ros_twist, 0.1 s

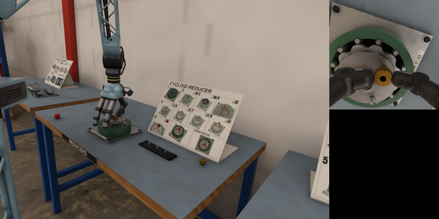R 378 -392 94, 2 -1 -100, -85 53 -2, 21, tips 0 -25 157, 30 95 177, 0 19 159, -30 97 176. Camera -581 -553 432, 95 -8 -29, -7 -100 5

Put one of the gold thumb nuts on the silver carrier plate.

twist: {linear: {x: -0.001, y: 0.006, z: -0.024}, angular: {x: 0.00, y: 0.00, z: 0.00}}
gripper: {position: 0.006}
thumb: {thumb_x: 0.000, thumb_y: 0.000, thumb_z: 0.000}
index: {index_x: 0.000, index_y: 0.000, index_z: 0.000}
middle: {middle_x: 0.000, middle_y: 0.000, middle_z: 0.000}
ring: {ring_x: 0.000, ring_y: 0.000, ring_z: 0.000}
